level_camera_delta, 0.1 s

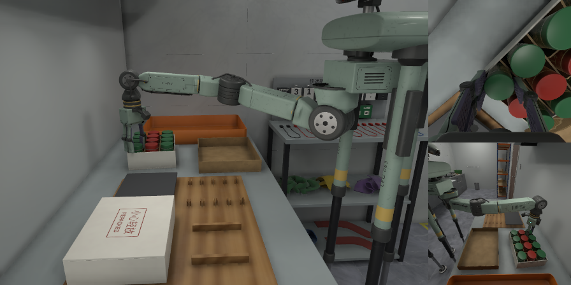R -298 354 1101, 0 100 0, 61 0 79, 49. Base. Camera 440, 0 30 95, 100 1 0

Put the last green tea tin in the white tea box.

R500500500500500500508 B500500500
